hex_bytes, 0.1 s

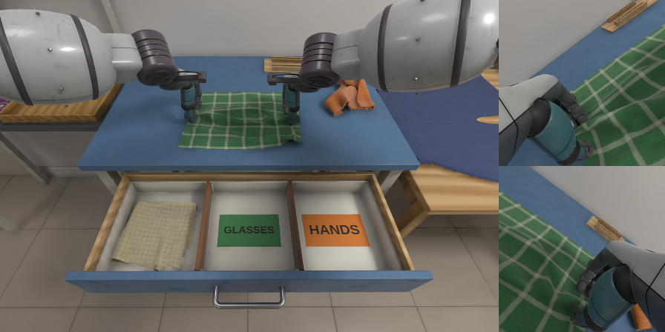R 124 464 596, 1 100 1, -3 -1 100, 28, tips 21 31 154, 30 80 155, 6 79 154. L -172 464 605, 0 100 0, -6 0 -100, 26, tips 20 -33 154, 30 -80 155, 6 -79 154. Base. Head 0 50. Camera 599, 0 77 64, 100 0 0

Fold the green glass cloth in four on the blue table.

800800800800800800E138018B77DD8007887E88007BC7F3800800800800800800E188107427DB8008807E680085B7F3800800800800800
